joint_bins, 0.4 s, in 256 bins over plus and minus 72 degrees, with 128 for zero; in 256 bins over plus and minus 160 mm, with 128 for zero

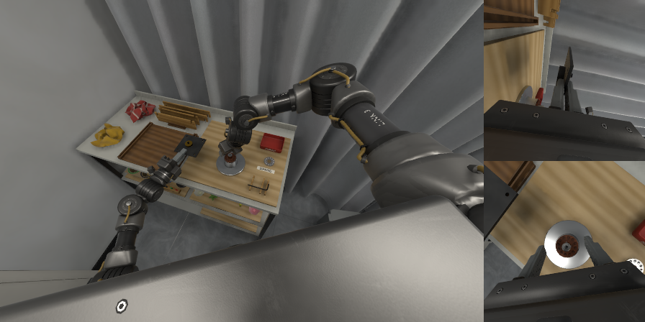R joints 85 14 -109 95 -56 -28 -36, 578 -62 125, 39 15 -91, 36 -93 0, 74. L joints 8 11 -5 86 -36 4 -78, 607 138 131, 76 -65 0, 0 0 100, 5. Torso joints 871. Head -13 56. Camera 121 -16 715, 54 -13 -83, -23 -97 0

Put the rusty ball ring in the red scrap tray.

121 127 125 122 135 125 121 172 128 128 128 128 128 128 128 0 128 128 128
